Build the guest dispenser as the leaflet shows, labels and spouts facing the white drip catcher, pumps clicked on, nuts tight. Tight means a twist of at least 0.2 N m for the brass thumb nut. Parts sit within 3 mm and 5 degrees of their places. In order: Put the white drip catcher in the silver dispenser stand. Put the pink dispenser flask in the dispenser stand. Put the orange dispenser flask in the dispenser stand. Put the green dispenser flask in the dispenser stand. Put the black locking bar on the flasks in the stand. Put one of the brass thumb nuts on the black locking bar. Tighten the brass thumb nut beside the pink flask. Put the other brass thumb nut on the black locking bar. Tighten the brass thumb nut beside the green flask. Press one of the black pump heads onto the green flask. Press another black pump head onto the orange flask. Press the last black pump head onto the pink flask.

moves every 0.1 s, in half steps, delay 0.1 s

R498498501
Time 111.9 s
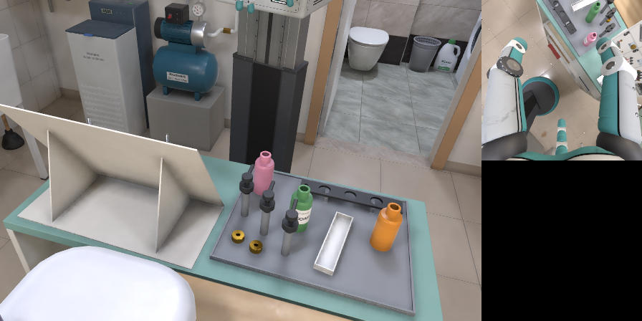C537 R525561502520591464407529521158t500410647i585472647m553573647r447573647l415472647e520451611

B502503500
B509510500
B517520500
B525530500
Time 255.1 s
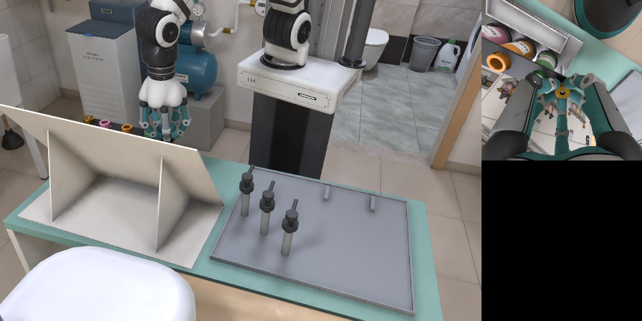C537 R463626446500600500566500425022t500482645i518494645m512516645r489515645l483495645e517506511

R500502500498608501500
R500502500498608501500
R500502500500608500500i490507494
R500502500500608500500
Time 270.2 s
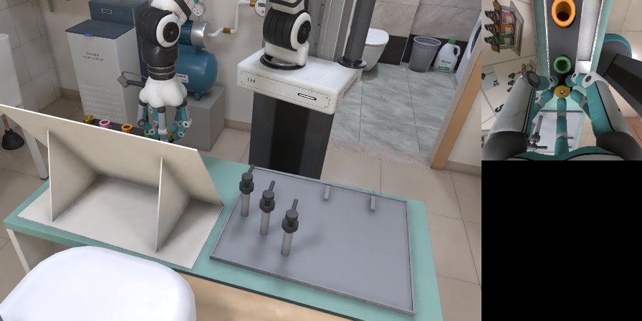C537 R463626446500600500594500535030t500477646i522493647m513519646r486519646l478493647e517506511

R501502502499502498500t500504500i496501500m498496500r503497500l504501500
R501500502499516498500t500501499i498501499m499498499r501499499l503501499
R499500503500534500500t500505497i493502496m496494496r504495497l508502496
R499500503500560500500t500508495i488504493m492490493r506491494l512504493
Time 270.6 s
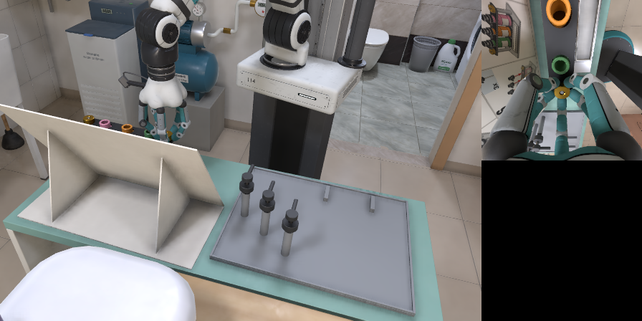C537 R463626446501600500596499528024t500480646i519494647m513516647r488517646l481494647e517506511

R499500503500582500500t500506497i491503495m493492495r505492496l510503494
R499498503500598500500t500506497i491504495m493492495l511502494
R501498502500604500500t500507496i489505494m491490493r505491494l513503493
R501498502500606500500t500509496i488505493m490489492r506490493l514503492
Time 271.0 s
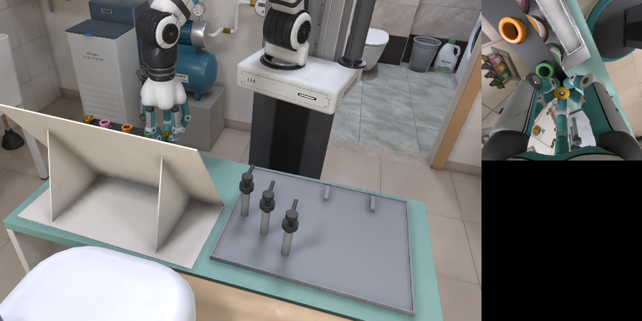C537 R463626446500600500594500467022t500482645i518494646m512516646r489516645l482495646e517506511

R502498504500606500500r506490494
R501498502500606500500
R501498502500604500500m491489493
R501498502500604500500
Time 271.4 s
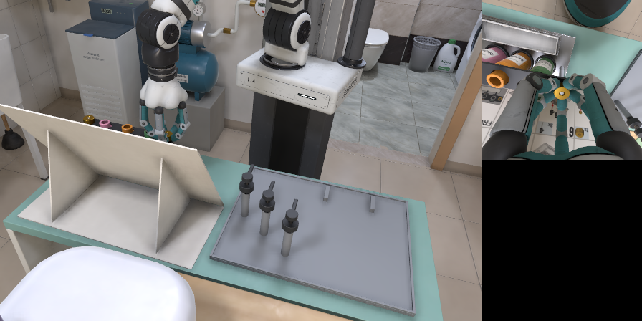C537 R463627446500600500544500410022t500482646i518494645m511516646r489515645l482495646e517506511

R501498502500606500500
R501498502500606500500
R501498502500606500500
R501498502500606500500
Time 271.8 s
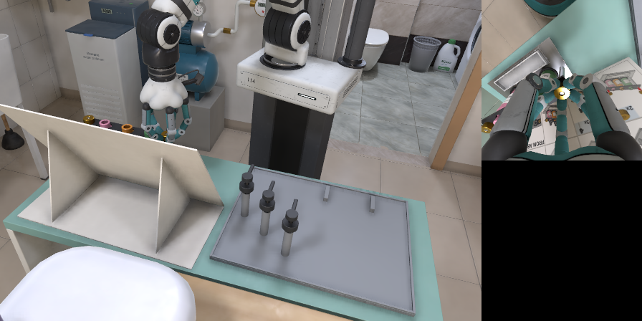C537 R463627446500600500469500405022t500482646i518494645m511516646r489515645l482495646e517506511

R501496502500606500500
R501496502498606501500
R501498502498606501500
R501496502500606500500i489506493l515502492
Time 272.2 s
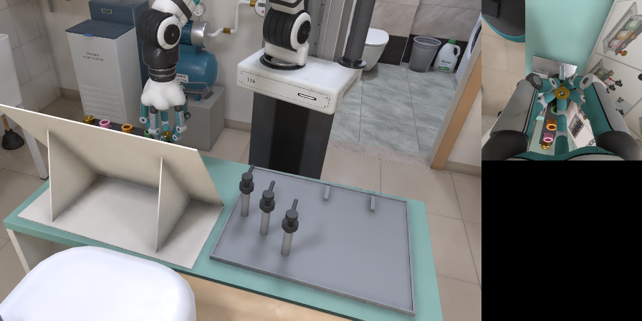C537 R463627446500600500411500454022t500482646i518494645m511516646r489515645l482495646e517506511

R500496500500606500500
R500498500500606500500
R499496503498606501500
R499496503498606501500
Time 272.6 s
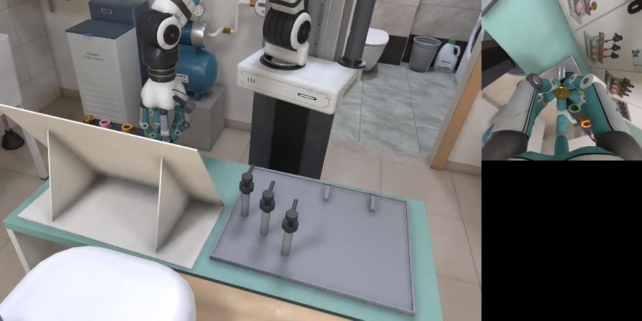C537 R463627446500600501405500530022t500482646i518495645m511516646r488515645l482494646e517507511

R499496503500606500500
R499496503500606500500
R499496503500604500500
R499496503498592501500
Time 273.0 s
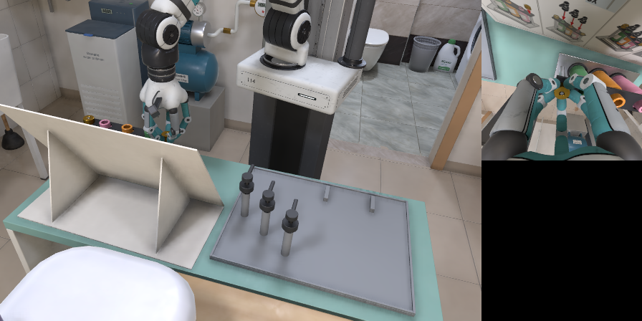C537 R463627446500600501453500588022t500482646i518495645m511516646r489515645l482494646e517507511

R499496503498576501500
R501496502500550500500
R501496502500526500500i489505494r507491494l514504492
Rt500507497i491504496m492490494r506493496l512503494
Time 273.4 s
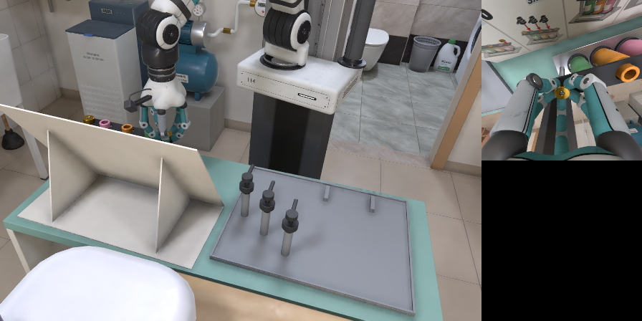C537 R463627446500600500499500600022t500482646i518495645m511516646r489515645l482494646e517506511

Rt500505497i493503497m494492495r504494497l510502495
hold
hold
Rt500506497
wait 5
R501496502
hold
hold
Rt500503498i496502498m497496497r502497498l505501497
R501494502t500499500i499500500m500499500r500499500l501500500
Ri501500500m500501500r500501500l499500500
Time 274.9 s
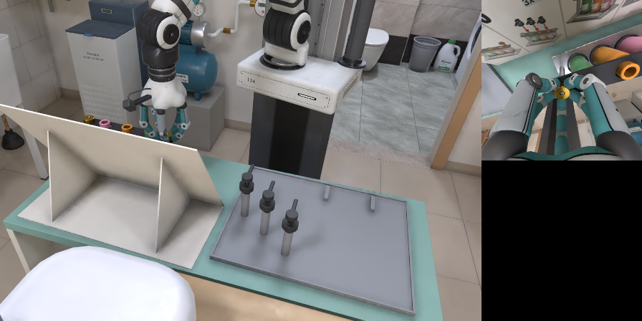C537 R463626446500600500501500600023t500481646i518494646m512517646r488516646l482494646e517506511

Rr500501500
Rt500499500i501500500m500501500r499501500l499500500
hold
R501496502t500498500i502499500m501501500r499501500l498499500
R501494502500494500500
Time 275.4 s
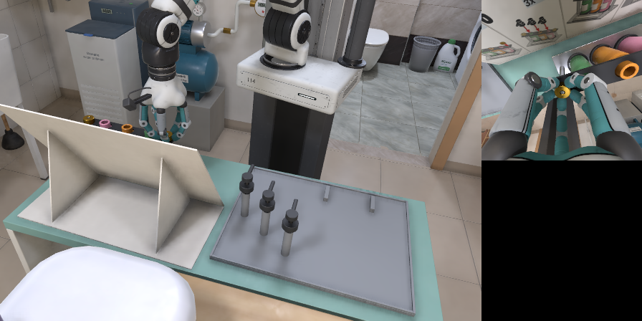C537 R463626446500600500501500600027t500480646i520494646m513518647r487517646l480494646e517506511

R499490503500466500500
R499488503500432500500
R499492503500410500500t500499500i501500500l498499500
R502496504500400500500t500498500r499501500
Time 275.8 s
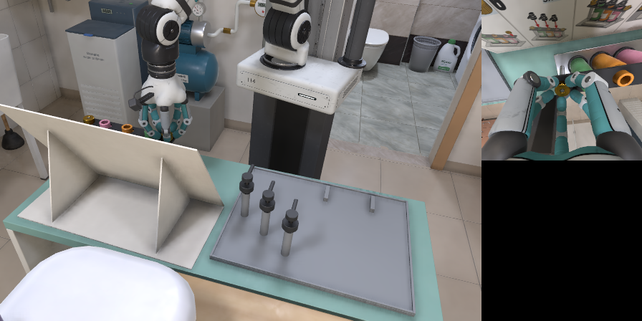C537 R463624446500600500476500597029t500478646i522493646m513519647r487518646l479493646e517506512

R502498504500396500500t500498501m501501500
R501498502500394500500
R499498503500394500500
R499498503500396500500i501499500
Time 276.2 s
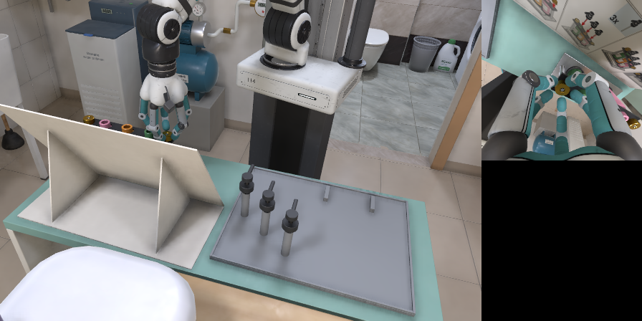C537 R463624446500600500411500546032t500476647i522493646m514520647r486519646l477492646e518506512

R499498503500396500500
R501498502500394500500
R501500502500394500500
R500500504500396500500
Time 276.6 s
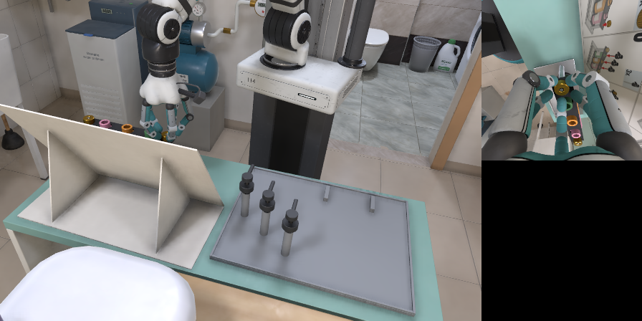C537 R463624446500600500402500480032t500476647i523492646m514520647r486519646l477492646e518506512

R500498504500396500500
R499498503500394500500
R499498503500394500500
R499498503500396500500
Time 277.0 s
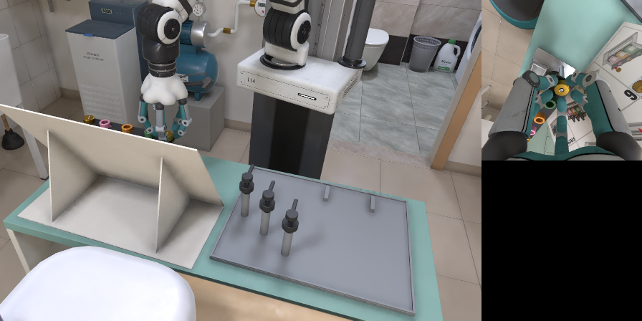C537 R463624446500600500444500417032t500476647i523492646m514520647r486519646l477492646e518506512

R501498502500396500500
R501498502500394500500
R499498503501394502500
R499498503501394502500
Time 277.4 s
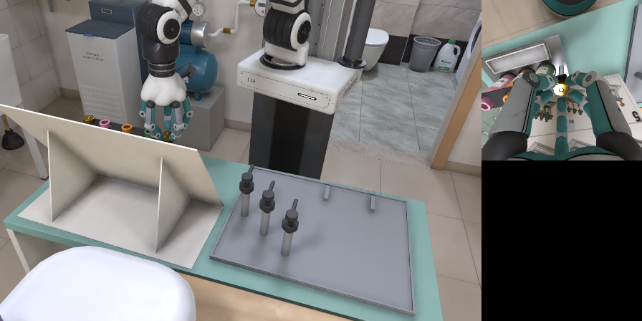C537 R463624446500600500518500402032t500476647i523492646m514520647r486519646l477492646e518506512

R501498502500396500500
R501498502500396500500
R499500503500394500500
R499500503500394500500
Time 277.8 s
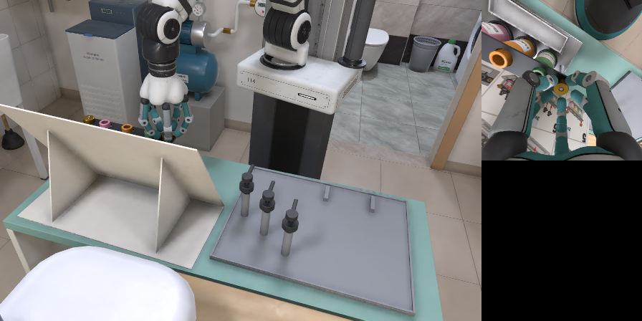C537 R463624446500600500581500442032t500476647i523492646m514520647r486519646l477492646e518506512

R498498501500398500500
R501500502500408500500
R501504502500424500500
R501506502500450500500
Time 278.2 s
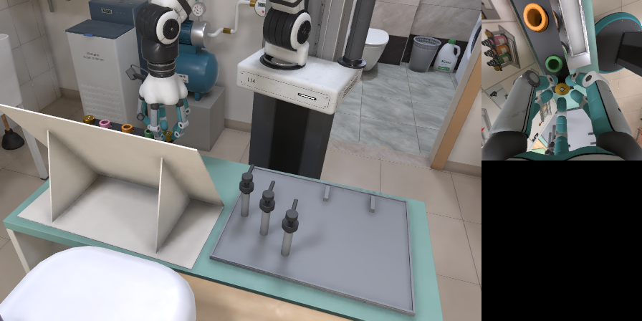C537 R463624446500600500599500512032t500476647i523492646m514520647r486519646l477492646e518506512

R499504503500476500500
R499500503500492500500
hold
hold
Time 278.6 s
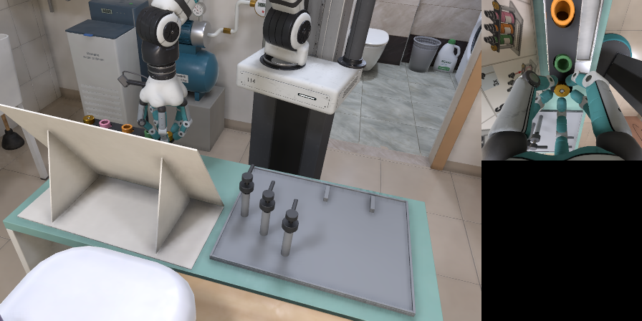C537 R463625446500600500594500535032t500476647i523492646m514520647r486519646l477492646e517506511

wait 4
R499500503
hold
hold
hold
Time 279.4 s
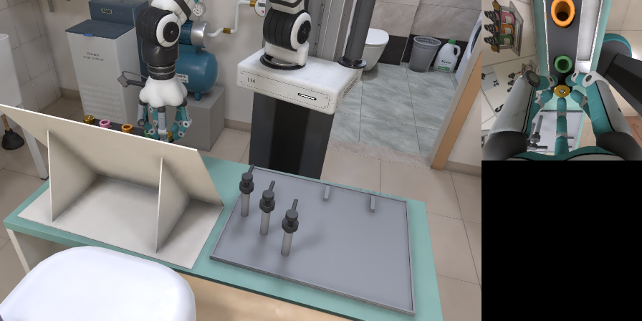C537 R463625446500600500594500535032t500476647i523492646m514520647r486519646l477492646e517506511

R501502502497500499500t500504500i497501500m498497500r502498501l503501500
R499506503t500506500i496502500m497496500r502497501l504502500
Ri496502500m497496500r503496500l504502500
R500502504500502500500t500502500m499498500r501498500l502501500
R501502502500514500500t500505497i494502497m496494496r505494496l506502497
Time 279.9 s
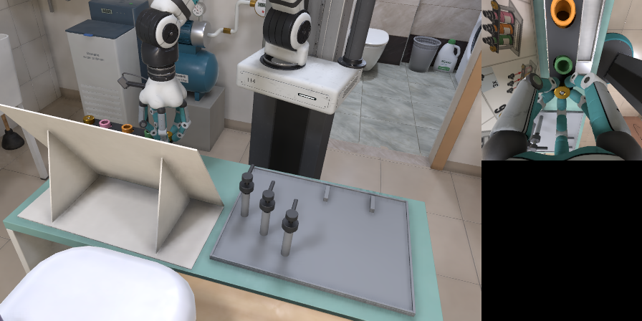C537 R463626446500600499594500535025t500481647i520494647m512517647r488517647l480494647e517506511

R501502502500532500500t500511494i486504492m491487491r509487491l514504492
R499500503500560500500t500514492i481506488m488484488r512483488l518505489
R499498503500584500500t500514492i481507488m487483488r512483488l518505489
R502498504500598500500m487483488r512482488
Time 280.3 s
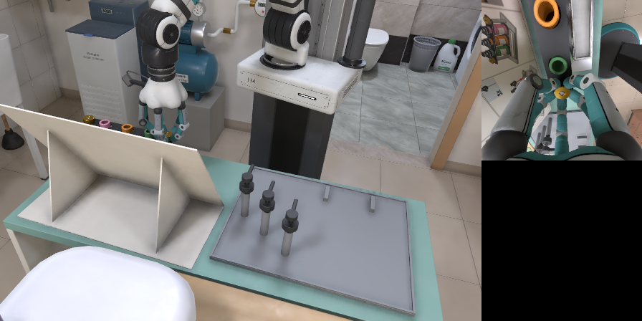C537 R463627446500600499599500511021t500482646i518494645m512515646r489516646l483495645e517506511

R502498504500602500500t500514492
R501498502500604500500l517506489
R501498502500606500500
R501498502500606500500i481508488
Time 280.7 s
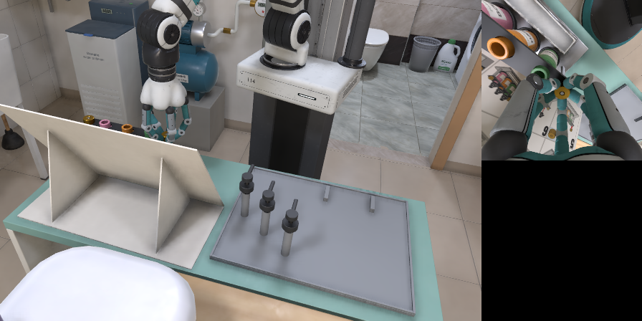C537 R463627446499600500581500442021t500482646i518494645m511515646r490515646l483494645e517506511

R501498502500606500500
R501498502500606500500
R501498502498606501500
R501498502498604501500
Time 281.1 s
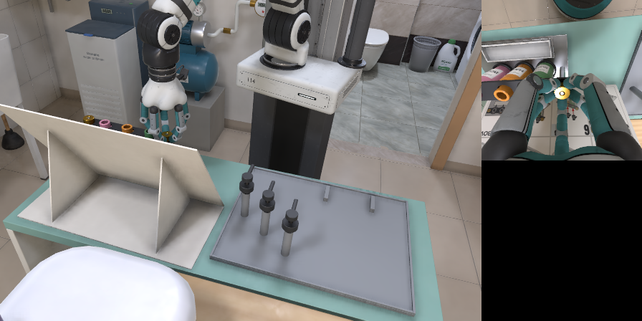C537 R463627446499600501517501401021t500482646i518494645m511515646r490515646l483494645e517506511

R501498502499604498500
R501498502499606498500
R501498502500606500500r510482488
R501498502500606500500
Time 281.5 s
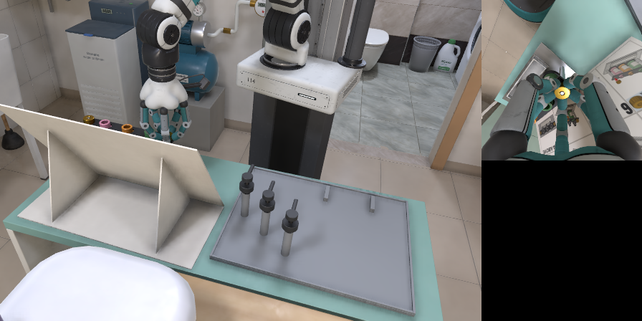C537 R463627446500600501436500423021t500482646i518494645m511515646r490515646l483494645e517506511

R500498500498606501500
R500498500498608501500
R500498500500610500500
R500498500500608500500
